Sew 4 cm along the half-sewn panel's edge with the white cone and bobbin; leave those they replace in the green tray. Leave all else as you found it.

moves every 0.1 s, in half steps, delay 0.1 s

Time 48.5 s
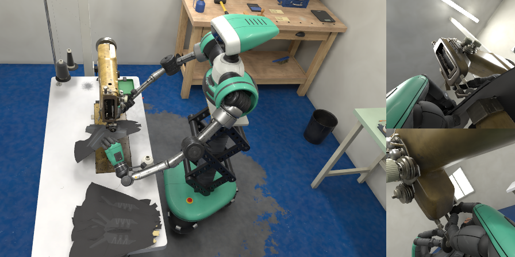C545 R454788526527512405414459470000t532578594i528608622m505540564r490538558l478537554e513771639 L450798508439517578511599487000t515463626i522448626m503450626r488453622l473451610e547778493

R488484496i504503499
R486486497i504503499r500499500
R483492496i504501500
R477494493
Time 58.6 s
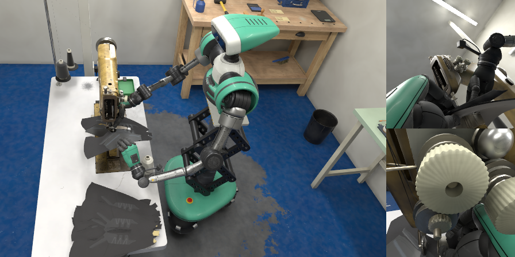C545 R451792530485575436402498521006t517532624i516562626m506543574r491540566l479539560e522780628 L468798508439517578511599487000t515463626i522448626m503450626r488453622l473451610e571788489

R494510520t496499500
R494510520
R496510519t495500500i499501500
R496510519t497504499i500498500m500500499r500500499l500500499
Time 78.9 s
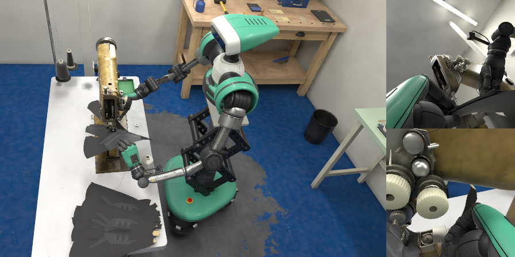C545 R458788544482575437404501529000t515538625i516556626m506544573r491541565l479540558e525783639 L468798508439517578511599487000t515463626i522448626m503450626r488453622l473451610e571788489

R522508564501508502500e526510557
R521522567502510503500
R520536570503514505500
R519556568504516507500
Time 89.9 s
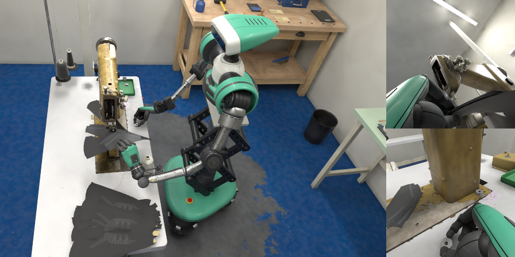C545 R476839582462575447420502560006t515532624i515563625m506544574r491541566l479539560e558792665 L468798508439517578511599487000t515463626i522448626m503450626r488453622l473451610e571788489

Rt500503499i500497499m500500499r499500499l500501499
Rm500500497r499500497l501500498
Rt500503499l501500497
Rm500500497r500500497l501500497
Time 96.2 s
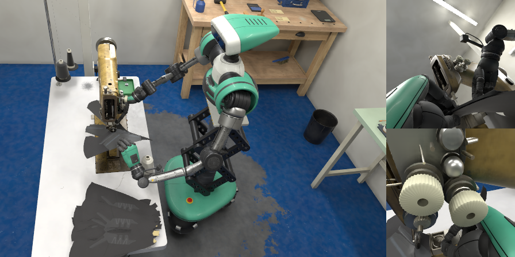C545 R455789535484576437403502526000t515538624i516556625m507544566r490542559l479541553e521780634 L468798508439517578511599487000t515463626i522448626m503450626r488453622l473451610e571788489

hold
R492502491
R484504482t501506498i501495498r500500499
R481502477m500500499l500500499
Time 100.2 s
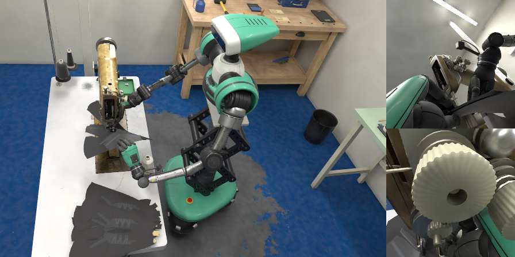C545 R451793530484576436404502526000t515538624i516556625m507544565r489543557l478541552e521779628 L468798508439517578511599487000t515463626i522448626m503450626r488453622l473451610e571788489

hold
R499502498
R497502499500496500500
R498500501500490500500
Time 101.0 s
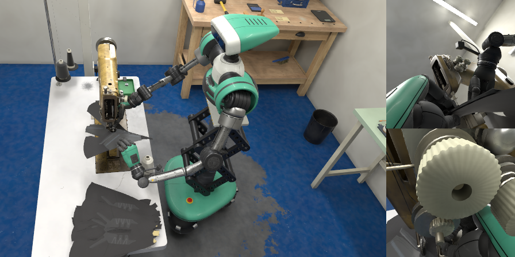C545 R451793530484576436404502526000t515538624i516557625m507544565r489543557l478541552e521780628 L468798508439517578511599487000t515463626i522448626m503450626r488453622l473451610e571788489

hold
hold
hold
hold
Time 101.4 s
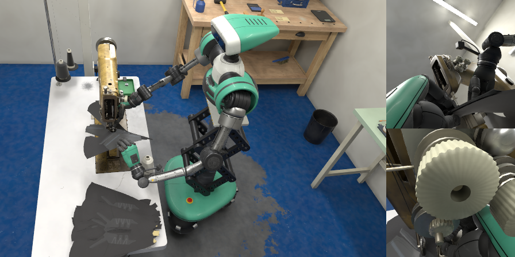C545 R451793530484576436404502526000t515538624i516557625m507544565r489543557l478541552e521779628 L468798508439517578511599487000t515463626i522448626m503450626r488453622l473451610e571788489

hold
hold
R500500500
Rt500502499i500498499m499500502r500500502l501500502
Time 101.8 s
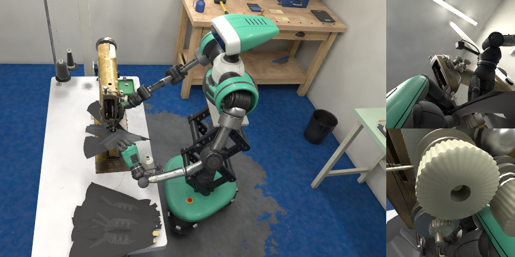C545 R451793530484576436404502526000t515538624i516557625m507544565r489543557l478541552e521779628 L468798508439517578511599487000t515463626i522448626m503450626r488453622l473451610e571788489

Rt500496500i500503500m499500505r501497504l501497503
Rt500493501i499505501m500498505r500499504l500499504
Rt500493501i499506501m500500506l500499503
Ri499503500m500500505r500500502l500499503
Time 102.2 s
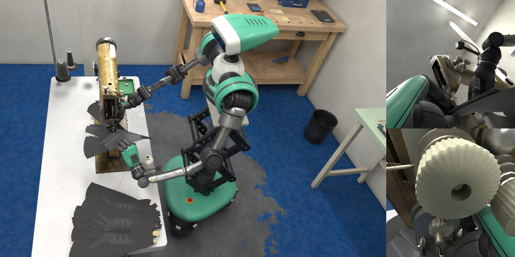C545 R451794530484576436404502526001t515536624i516559625m506543569r490541561l479539555e521779628 L468798508439517578511599487000t515463626i522448626m503450626r488453622l473451610e571788489

Ri500501500r500500502
Rt499497500r500500502l501500502
Rt499497500r500500502
Rt499496500r500500502
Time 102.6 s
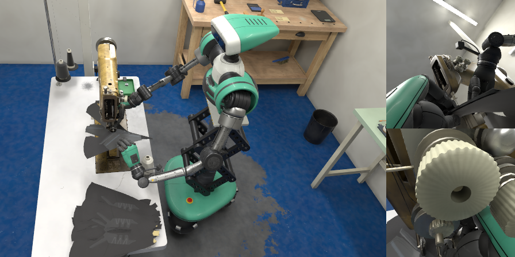C545 R451793530484576436404502526005t516533624i515562625m506543574r490541563l479538558e521779628 L468798508439517578511599487000t515463626i522448626m503450626r488453622l473451610e571788489

Rl500500501
R500498500r500499501l500500501
R500492500t498497501r500499501
R500486500t498497501
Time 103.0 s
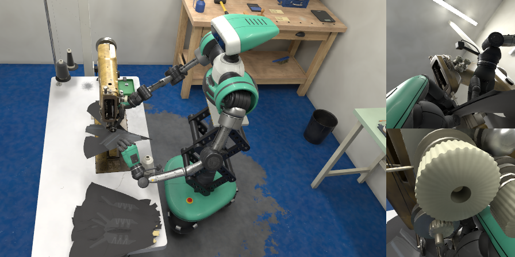C545 R451793530484576436404502526006t516532624i516562625m506543574r490541565l479539560e521779628 L468798508439517578511599487000t515463626i522448626m503450626r488453622l473451610e571788489

R501482502
R499484510499498503500t501501500
R496488519t501502500
R492494529501496502500
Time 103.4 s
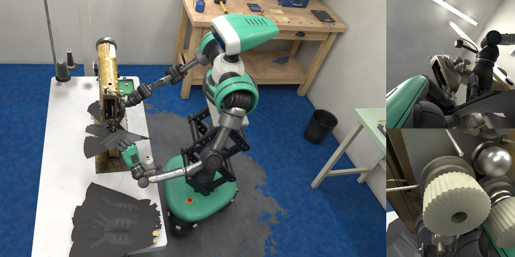C545 R451790530484575436403501526009t514529625i516562626m506543574r490540566l479539560e520779628 L468798508439517578511599487000t515463626i522448626m503450626r488453622l473451610e571788489

R492496533502494503500
R490498537500494504500t500501500
R492498533499494503500
R496500519
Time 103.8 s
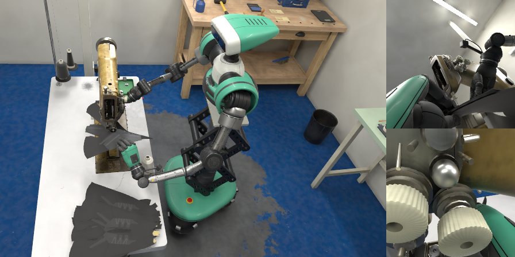C545 R449790537484576436403499523007t515531625i516562626m506543574r490540566l479539560e520779634 L468798508439517578511599487000t515463626i522448626m503450626r488453622l473451610e571788489

R499500506
hold
hold
hold
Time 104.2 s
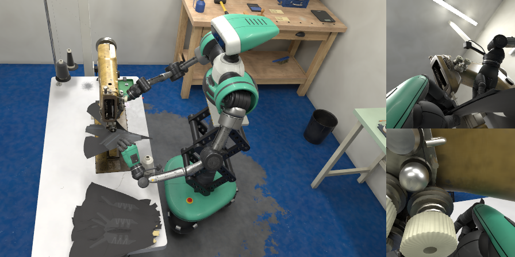C545 R449790539485575436402499521006t515531625i516562626m506543574r490540566l479539560e521780637 L468798508439517578511599487000t515463626i522448626m503450626r488453622l473451610e571788489

hold
hold
hold
R500506500
R500512500
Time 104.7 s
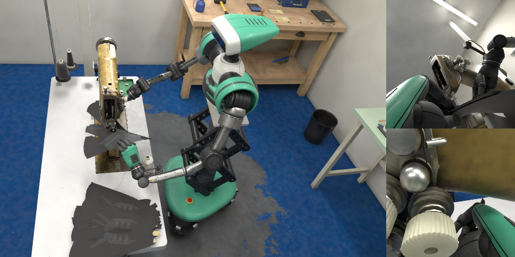C545 R449790539485575436402499521006t515531625i516562626m506543574r490540566l479539560e521780637 L468798508439517578511599487000t515463626i522448626m503450626r488453622l473451610e571788489

R501518502
R500516500
R501512494e498498501
R503508489
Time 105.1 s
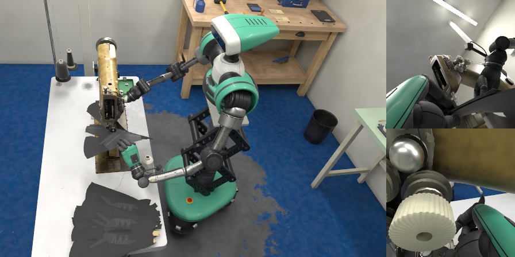C545 R449792539485575436402499521006t516531625i516562626m506543574r490540566l479539560e522780637 L468798508439517578511599487000t515463626i522448626m503450626r488453622l473451610e571788489

R502508485
R503508482
R504508481t497499500
R504506481t496499500
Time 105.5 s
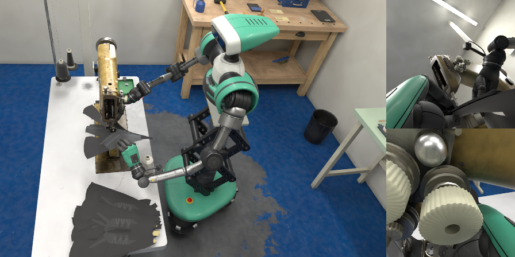C545 R450792536485575436402499521006t517532625i516562626m506543574r490540566l479539560e521780635 L468798508439517578511599487000t515463626i522448626m503450626r488453622l473451610e571788489

R504506481
R503506479501500502500t495498500
R503506479
R504506481
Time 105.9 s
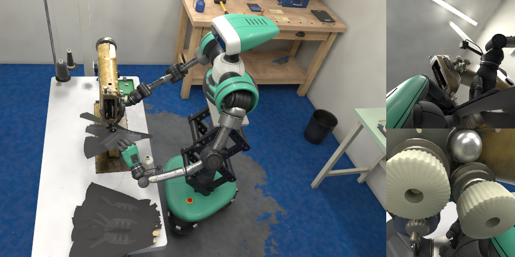C545 R450792532485575436402498521006t516532624i516562626m506543574r490540566l479539560e521780632 L468798508439517578511599487000t515463626i522448626m503450626r488453622l473451610e571788489

R504498488t496498500
R502490496t496497500
R512482511501504497500
R524480527498508497500t500499500
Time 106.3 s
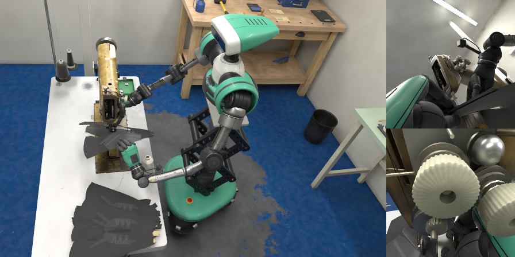C545 R451791530485575436402498521007t512531624i516562626m506543574r490540566l479539560e521780630 L468798508439517578511599487000t515463626i522448626m503450626r488453622l473451610e571788489

R529486531488500500500t503501500
R527492528480490506500
R520496521474484511500e524520565
R517496513472480515500
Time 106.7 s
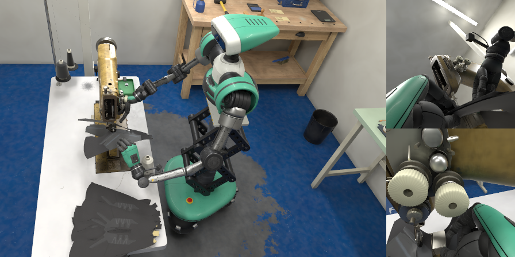C545 R457788536485569429402499520007t514531624i516562626m506543574r490540566l479539560e524783636 L468798508439517578511599487000t515463626i522448626m503450626r488453622l473451610e571788489

R515498509470478516500
R515496509468478517500
R516498511468478517500
R515498512470478516500
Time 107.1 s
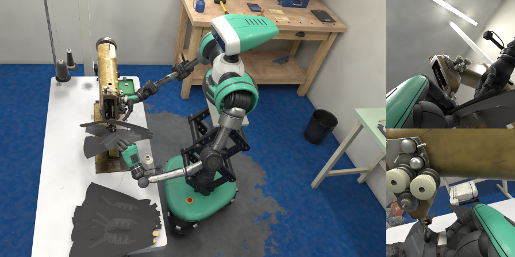C545 R460787537489551415401489506007t515531624i516562626m506543574r490540566l479539560e530786648 L468798508439517578511599487000t515463626i522448626m503450626r488453622l473451610e571788489

R514500510470478516500
R513500509472478515500
R509500506480486510500
R502498503
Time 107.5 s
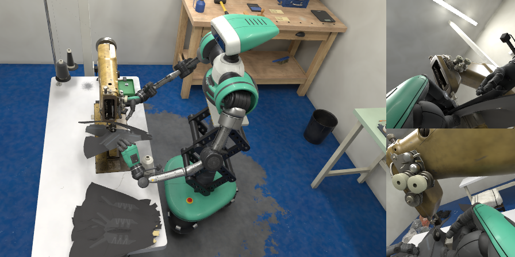C545 R463786539497533406403477495007t515531624i516562626m506543574r490540566l479539560e534786656 L468798508439517578511599487000t515463626i522448626m503450626r488453622l473451610e571788489

hold
hold
hold
hold
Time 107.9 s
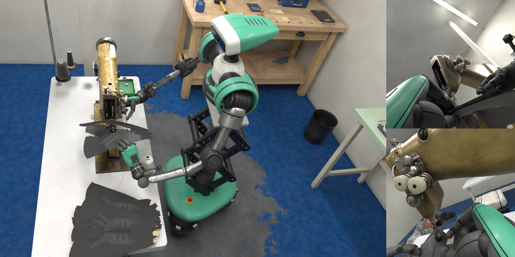C545 R463786539498531405403477495007t515531624i516562626m506543574r490540566l479539560e534786656 L468798508439517578511599487000t515463626i522448626m503450626r488453622l473451610e571788489

hold
R501500497
hold
hold
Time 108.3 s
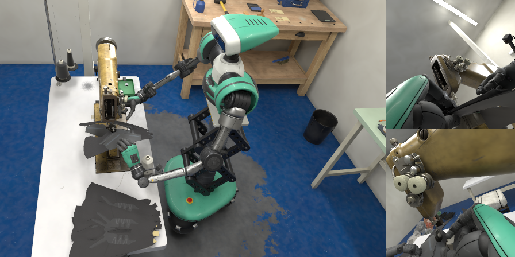C545 R463786539498531405403477495007t515531624i516562626m506543574r490540566l479539560e534786656 L468798508439517578511599487000t515463626i522448626m503450626r488453622l473451610e571788489

hold
hold
hold
hold
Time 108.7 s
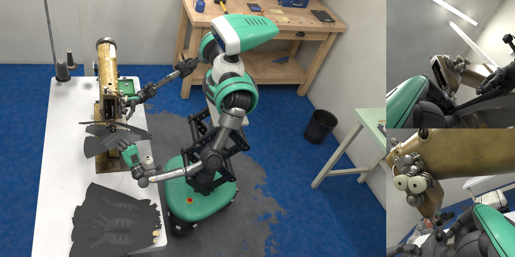C545 R463786538498531405403477495007t515531624i516562626m506543574r490540566l479539560e534786656 L468798508439517578511599487000t515463626i522448626m503450626r488453622l473451610e571788489

hold
hold
Ri500501500
Rt515505500i500508501m500500505r500500501
Rt538522492i500539498m498511532r500500517l500500504
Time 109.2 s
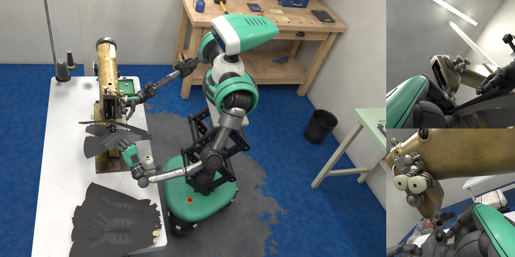C545 R463786538498531405403477495007t515531624i516563626m506543574r490540566l479539560e534786656 L468798508439517578511599487000t515463626i522448626m503450626r488453622l473451610e571788489

Rt549540477i502562486m496554551r496527548l496508529
Rt536553462i508563476m496597530r492579546l487541544
Rt505555456i509542475m500598495r493598516l478575525
Rt492536469i509520484l483572500
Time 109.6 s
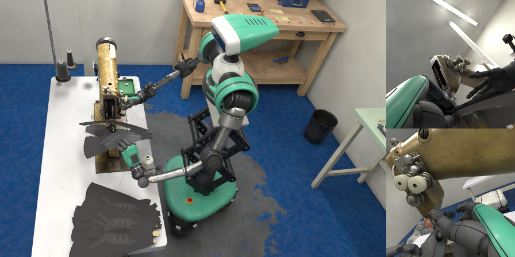C545 R463786538498531405403477495031t570576596i520629610m502615625r484588621l469558600e534786656 L468798508439517578511599487000t515463626i522448626m503450626r488453622l473451610e571788489

Rt493514488i505505496m502511492r500531484l494536490
Rt497501501i503497504m501491507r500510492l500511492
Rt494494510i502486512m500450521r501478513l501494504
Rt486487515i502481515m501407497r505422511l508458511
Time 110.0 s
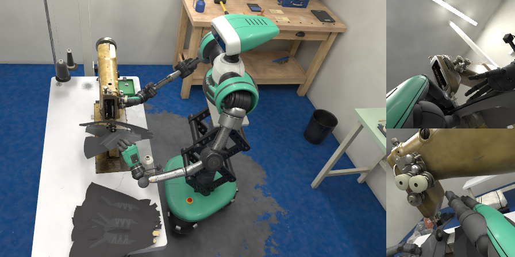C545 R463786538497531405403476495026t563599577i527638603m504641613r483640603l459615593e534786656 L468798508439517578511599487000t515463626i522448626m503450626r488453622l473451610e571788489

Rt476483515i502478514m501407456r507399473l517425489
Rt475485509m501442442r506428444l517433459
Ri500490505r503474445l514467454
Ri500495503m500499487l506496471
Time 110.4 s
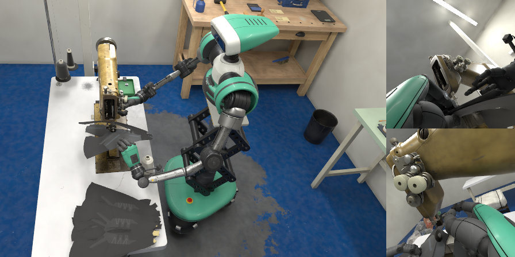C545 R463786538498531405403477495000t536581594i529614619m505540575r490537573l477537573e534786656 L468798508439517578511599487000t515463626i522448626m503450626r488453622l473451610e571788489

Rt499498500m500500493l501501490
R499500498498498501500m500501495l500501496
R487504494492488505500t500499500i500499500l500500498
R474510488486480511500t500499500
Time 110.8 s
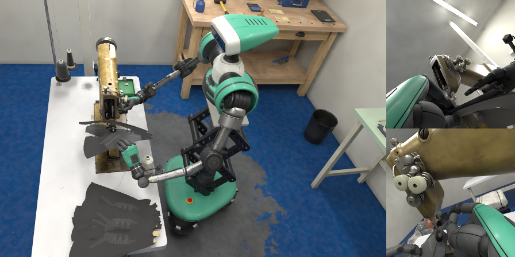C545 R463786538499530405403476494000t533579594i529610622m505540565r491538559l478538555e534786656 L468798508439517578511599487000t515463626i522448626m503450626r488453622l473451610e571788489

R463512486481474514500
R461512487481474514500
R463510486481474514500
R472508482482474513500
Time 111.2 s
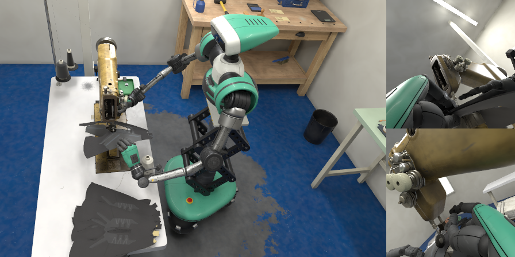C545 R456788535513518403408465481000t533578594i529610621m506540564r491538559l478537554e522778654 L468798508439517578511599487000t515463626i522448626m503450626r488453622l473451610e571788489

R484506475488480510500
R494502468495486503500
R502500461498490501500
R506498461500494500500
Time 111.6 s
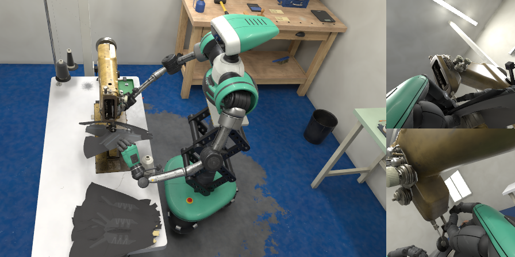C545 R454789530525512404414458472000t533578594i529610621m506540564r491538559l478537554e515772644 L468798508439517578511599487000t515463626i522448626m503450626r488453622l473451610e571788489

R507500474
hold
R502500496500498500500
Rr499500500
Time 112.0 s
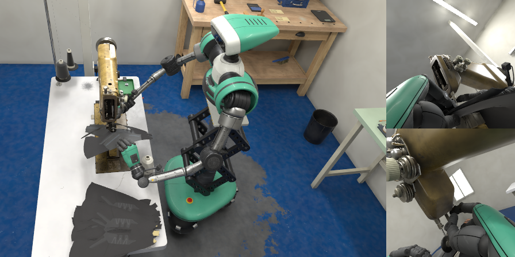C545 R454789526526512404414458471000t533578594i528609622m506540564r491538558l478537554e513772639 L468798508439517578511599487000t515463626i522448626m503450626r488453622l473451610e571788489

hold
Rr499500501
R502496496r500500501
R500490496i502501499
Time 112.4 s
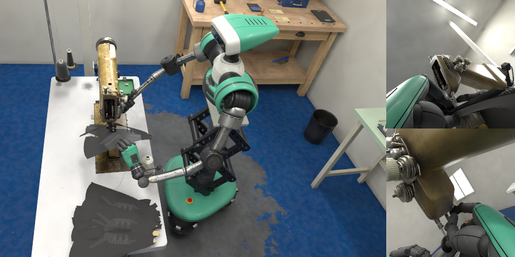C545 R454789526527512404414458470000t533578594i528609622m506540564r490538558l478537554e513771639 L468798508439517578511599487000t515463626i522448626m503450626r488453622l473451610e571788489

R497484495
R494482494i502502499l500501501
R491484496
R489484497i504502499
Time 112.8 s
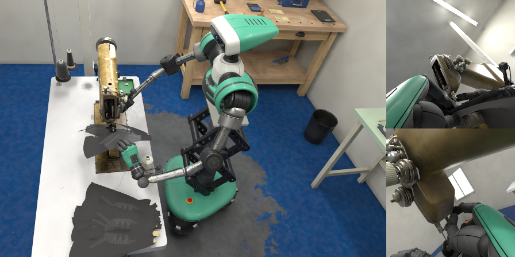C545 R453787525527512405414459470000t533578594i527609621m506540564r490538559l478538555e512770639 L468798508439517578511599487000t515463626i522448626m503450626r488453622l473451610e571788489

R483488496i504502499
R478490495i505503499l500499499
R472492494499502506500
R467496492498502508500i502504499
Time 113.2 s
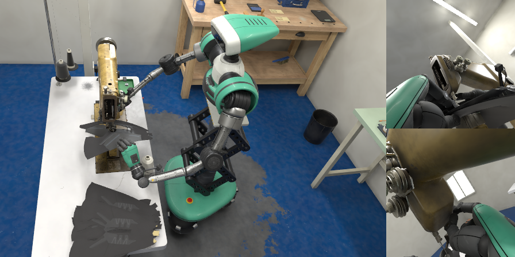C545 R449784524528512405414458470000t533578594i530607622m506540564r490538559l478538555e511768636 L468798508439517578511599487000t515463626i522448626m503450626r488453622l473451610e571788489

R465494489497506514500i501506498
R465492486497514518500i501507497
R467490485496516519500i500507497
R468486487496516517500i500508497
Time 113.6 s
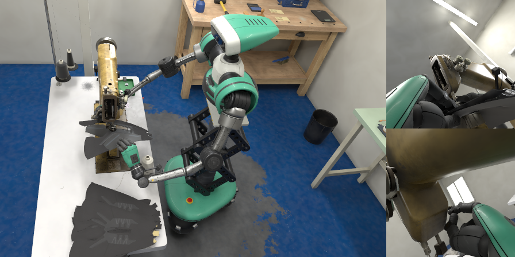C545 R442783522520513403418449476000t533578594i531607622m506540564r490538559l478537554e510767628 L468798508439517578511599487000t515463626i522448626m503450626r488453622l473451610e571788489

R478484490497512511500i499507497
R488492496i499507497
hold
Ri500506498
